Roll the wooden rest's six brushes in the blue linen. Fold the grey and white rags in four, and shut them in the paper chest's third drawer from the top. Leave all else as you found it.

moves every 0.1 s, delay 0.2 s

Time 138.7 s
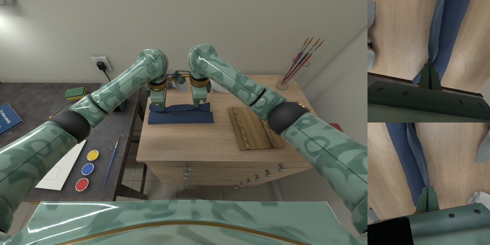C558 R514617343500600501495499600002e569575298 L478619340500600501500501400002e425580294 E500558

R500487488500502500500 L500490489
R499488488499503500500 L500490489
R500489487 L500490489
R500491487500501500500 L500492489
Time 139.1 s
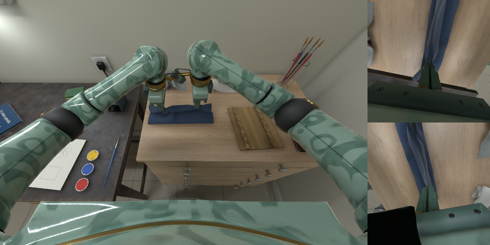C558 R514611338500600501498499600002e573573299 L478615336500600501500501400002e421577295 E500558

R500495485 L500495487
R500496485 L499497487
R500497485 L499497488
R500497485 L500497488
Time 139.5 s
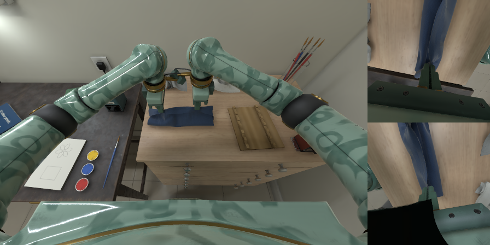C558 R514608333500600501500499600002e576570299 L478612331500600501500501400002e418575295 E500558

R500497485 L500497488e496500498
R500496484 L500497487
R500497485e504500499 L500497488
R500498491e502501499
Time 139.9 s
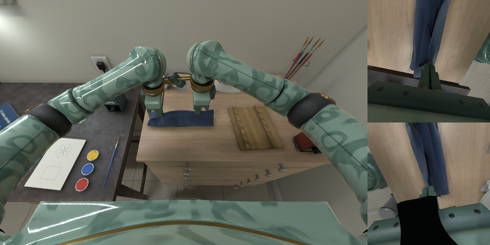C558 R514607327500600501500499600002e579569299 L478610326500600501500501400002e415574295 E500558

Re500501500 L500499497
L500500499499500500500
hold
hold
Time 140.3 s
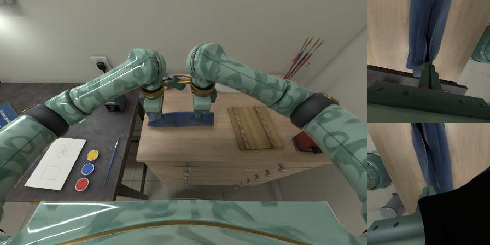C558 R514606323500600500500500600002e580569299 L478610323500600500500500400002e414574295 E500558

hold
hold
R500504492 L500502493
R500508484 L500506485
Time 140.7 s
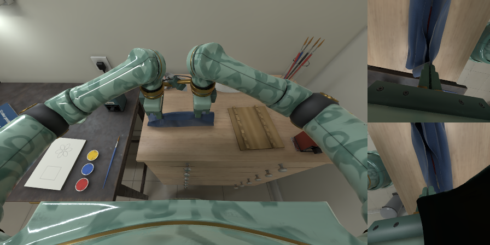C558 R514606323500600500500500600002e580569299 L478610323500600500500500400002e414573295 E500558

R500509481 L500508481
R500509481 L500507481
R500509482 L500507482
R500510482 L500508483e497510492
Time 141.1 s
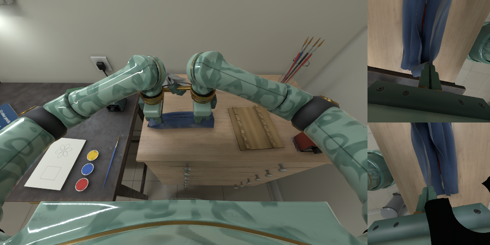C558 R514609318500600501500499600002e582571298 L478612318500600500500500400002e413575293 E500558

R500511485 L500510485e498512491
R500513488 L500512487
R500514489e500514491 L500513489
R500514489e500514491 L500513490
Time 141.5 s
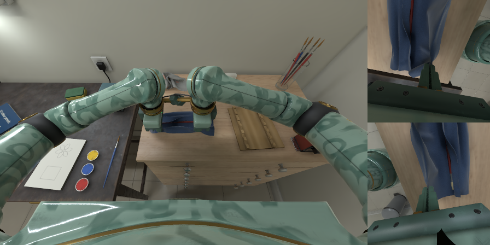C558 R514613311500600501500499600002e583574295 L478615311500600500500500400002e411578290 E500558

R500514489e500513491 L500512490
R500514489e501511492 L500512489
R500514489e501511491 L500513489
R500513490e501511491 L500513489
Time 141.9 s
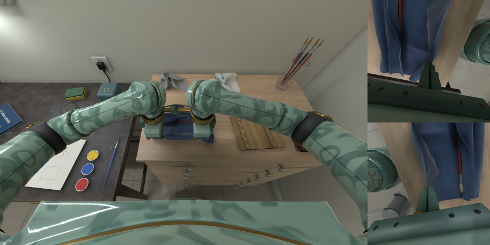C558 R514619307500600500500500600002e583580292 L478621307500600500500500400002e411583287 E500558

R500513490e501511491 L500513489
R500513490e501510491 L500512490
R500508493e500507494 L500507494
hold
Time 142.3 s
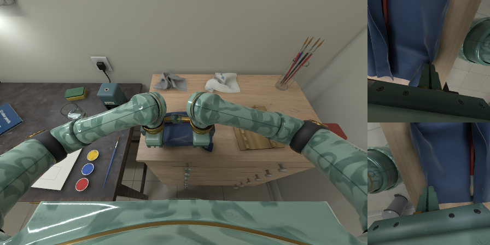C558 R514625303500600500500500600002e584584288 L478627303500600500500500400002e410587283 E500558

hold
hold
R500500499500500500510
R500501498500500500514
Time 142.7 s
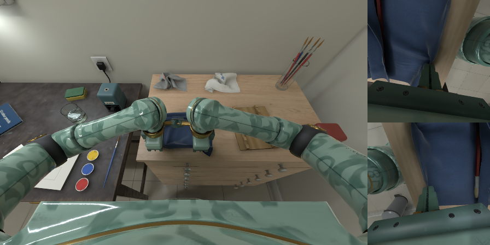C558 R514627301500600500500500600002e584586287 L478628301500600500500500400002e410589281 E500558

R500501498
R500501498500500500508
R500500497
hold
